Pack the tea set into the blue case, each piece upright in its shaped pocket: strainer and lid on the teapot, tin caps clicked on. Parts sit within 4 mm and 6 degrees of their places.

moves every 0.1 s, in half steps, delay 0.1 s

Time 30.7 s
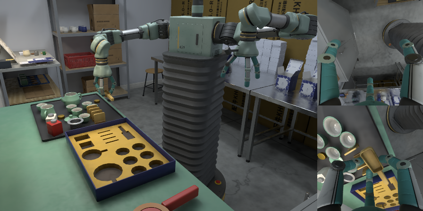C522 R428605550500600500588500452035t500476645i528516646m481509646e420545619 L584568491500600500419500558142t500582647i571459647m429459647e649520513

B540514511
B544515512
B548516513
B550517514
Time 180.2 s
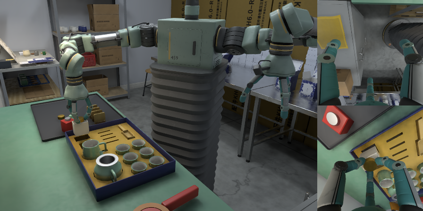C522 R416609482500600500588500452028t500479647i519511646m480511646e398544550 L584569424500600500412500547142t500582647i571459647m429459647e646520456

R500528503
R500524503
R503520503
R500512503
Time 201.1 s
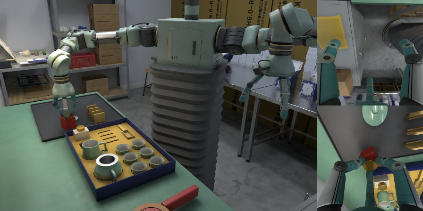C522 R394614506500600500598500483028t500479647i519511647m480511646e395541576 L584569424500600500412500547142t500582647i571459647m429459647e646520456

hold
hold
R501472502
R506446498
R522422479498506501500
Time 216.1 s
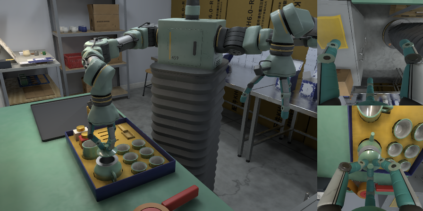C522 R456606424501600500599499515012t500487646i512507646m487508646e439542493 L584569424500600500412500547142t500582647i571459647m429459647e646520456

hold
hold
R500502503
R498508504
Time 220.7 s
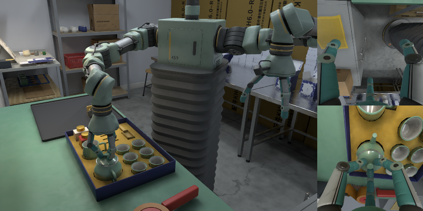C522 R455615424501600499599500515021t500483647i515509646m483511646e439548493 L584569424500600500412500547142t500582647i571459647m429459647e646520456

R498484510i502502501m501500500
R493460519500504500500m501499500
R485444544500510500500t500498500i500500501
R473444580500520500500i500499500
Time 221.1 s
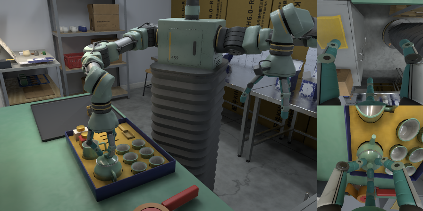C522 R454612425501600499599500514023t500482647i517511647m483511646e438547494 L584569424500600500412500547142t500582647i571459647m429459647e646520456

R463460614500528500500
R455476634502534499500
R453492641502536499500
R453502643502536499500
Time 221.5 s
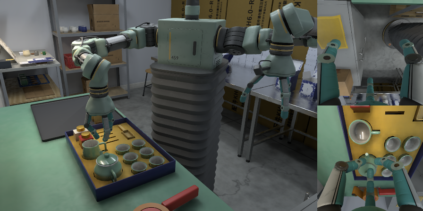C522 R449606442500600498600500499023t500480647i517510647m483511646e422543506 L584569424500600500412500547142t500582647i571459647m429459647e646520456

R454506642502536499500
R453508641503536500500
R453508641503536500500
R453510641503536500500
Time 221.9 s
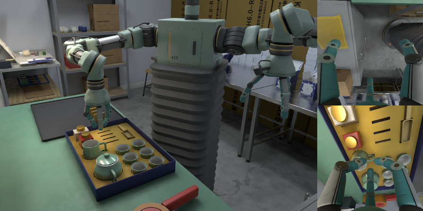C522 R442607462500600498598500481023t500480647i517510647m483511646e408546525 L584569424500600500412500547142t500582647i571459647m429459647e646520456

R453510641502536499500
R453508641502536499500
R453508641502536499500
R453508641502536499500
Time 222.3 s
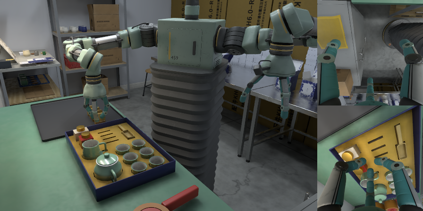C522 R433609487500600499591500459023t500480647i517510647m483511646e399548546 L584569424500600500412500547142t500582647i571459647m429459647e646520456

R453508641502536499500
R455508639500536500500
R456508641501536502500
R455510639501536502500
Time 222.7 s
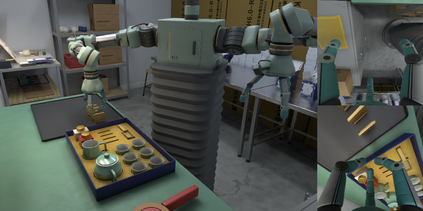C522 R425610510500600499581499441023t500480647i517510647m483511646e396547571 L584569424500600500412500547142t500582647i571459647m429459647e646520456

R455510639502536499500
R455510639502536499500
R456512638500536500500
R456514635500534500500
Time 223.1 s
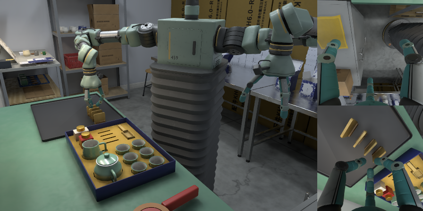C522 R418612532500600500567500426023t500480647i517510647m483511646e399542596 L584569424500600500412500547142t500582647i571459647m429459647e646520456

R464518616500530500500
R472522588500522500500
R482520557500514500500
hold
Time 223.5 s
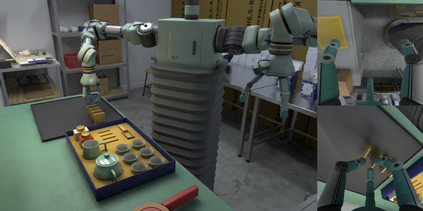C522 R412616550500600499554499416023t500480647i517510647m483511646e406532615 L584568425500600500412500547142t500582647i571459647m429459647e646520456

R497504513501504502500
hold
hold
R501498502500500500500
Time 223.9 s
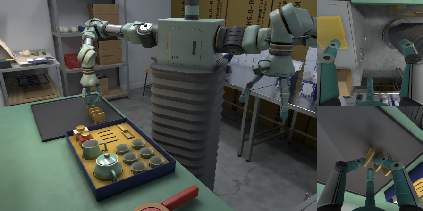C522 R411617552500600500552500415023t500480647i517510647m483511646e408531617 L584569424500600500412500547142t500582647i571459647m429459647e646520456

hold
R501498502
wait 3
R500508500500502500500t500499500i501500500m499500500
R500518500
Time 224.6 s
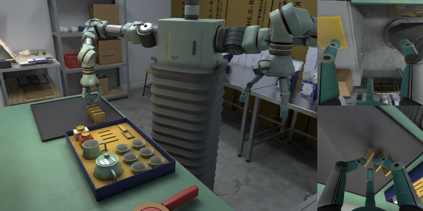C522 R411617552500600500552500415023t500480647i517510647m483511646e408531617 L584569424500600500412500547142t500582647i571459647m429459647e646520456

R500530500
R500536500t500499500m499500500
R500536500
R501530502
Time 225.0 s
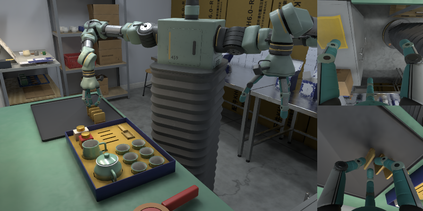C522 R411621552500600500552500414025t500479647i518510647m482511646e407532616 L584569424500600500412500547142t500582647i571459647m429459647e646520456

R501518502
R501508502
hold
hold
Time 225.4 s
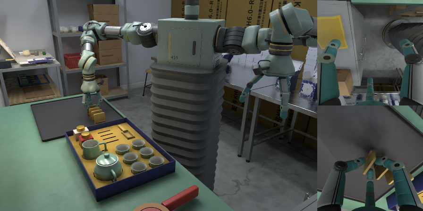C522 R410625552500600500552500414026t500479647i518510647m482511646e406534614 L584569424500600500412500547142t500582647i571459647m429459647e646520456

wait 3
R502498499
R503498497
hold
hold
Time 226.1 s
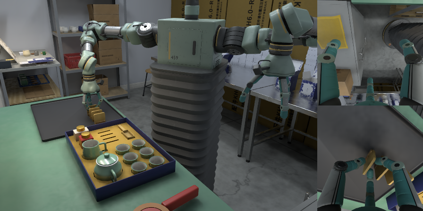C522 R411626552500600500552500414026t500479647i518510647m482511646e406534614 L584569424500600500412500547142t500582647i571459647m429459647e646520456

R501498502
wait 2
Rt500505500i495497500m504498500
hold
Rt500505500m504498500
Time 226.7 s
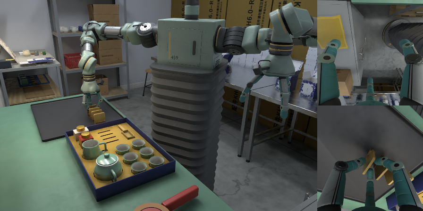C522 R411626551500600500552500414022t500481647i516509647m483510647e405534614 L584569424500600500412500547142t500582647i571459647m429459647e646520456

Rt500505500i495497500m504497500
Rt500505500i495497500m504497500
Rt500505500i495497500m504497500
Rt500501500m505497500
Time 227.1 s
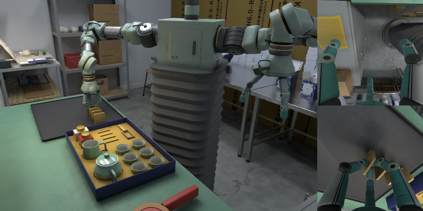C522 R411626551500600500552500414011t500487647i511506647m488507647e405534614 L584569424500600500412500547142t500582647i571459647m429459647e646520456

Rt500500499i500500499
Rm505497499
Rm506496499
Rt500505499i495496498m504497498
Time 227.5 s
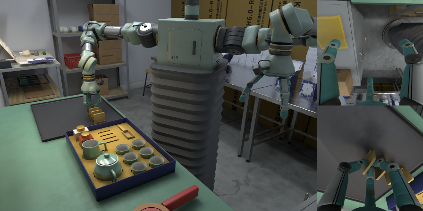C522 R411626551500600500552500414008t500486647i510506647m492505647e406534614 L584569424500600500412500547142t500582647i571459647m429459647e646520456

Rt500510496i488493494m509494494
Rt500515492i483490489m514491489
Rt500516492i485490490m515489489
R501494502t500515492
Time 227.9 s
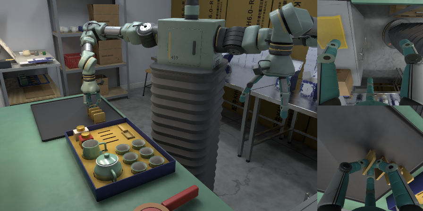C522 R411626551500600500552500414002t500488646i506505645m494505646e405534614 L584569424500600500412500547142t500582647i571459647m429459647e646520456

R501486502
R501472502i487490491
R501458502
R501440502m514488490
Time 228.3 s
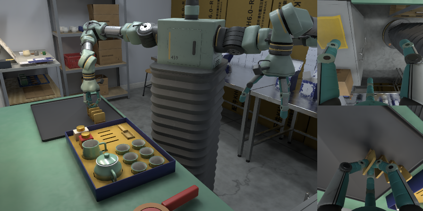C522 R411623552500600500552500414002t500488646i506505645m494505646e406534614 L584569424500600500412500547142t500582647i571459647m429459647e646520456

R501424502e512490524
R501420502e514490520
R501432502
R503452503
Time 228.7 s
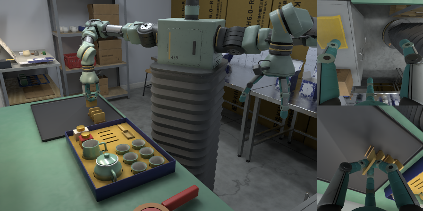C522 R411614551500600500552500414002t500488646i506505645m494504646e408531618 L584569424500600500412500547142t500582647i571459647m429459647e646520456

Ri488489491m513488489
R501488502
hold
hold
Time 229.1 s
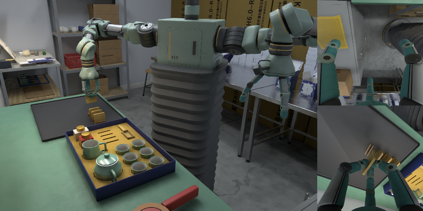C522 R411608552500600500552500414001t500488646i506504645m494504646e409530620 L584569424500600500412500547142t500582647i571459647m429459647e646520456

Ri488489491m512487490
R503496497
R511490478
R520486452
R533488418
